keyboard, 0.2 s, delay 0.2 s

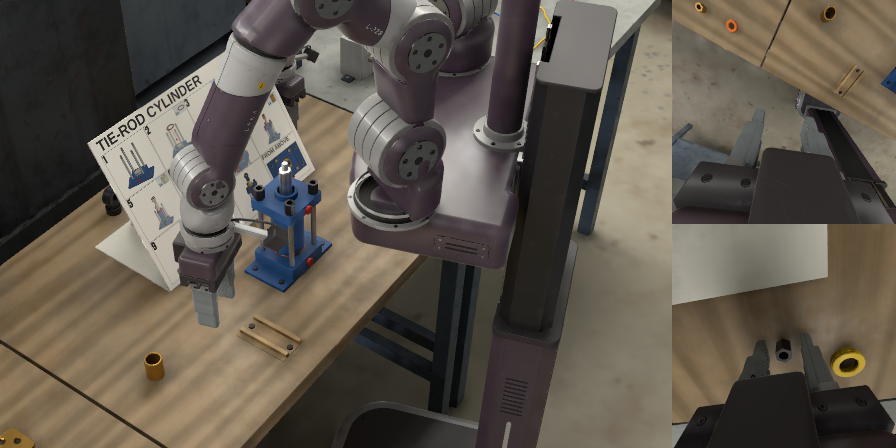R -112 1305 1740, 1 100 -1, -81 1 58, 40. L -161 1018 955, -1 100 0, 29 0 96, 46. Base. Camera 1321, 0 67 74, 100 0 0

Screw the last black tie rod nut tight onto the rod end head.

R> x37
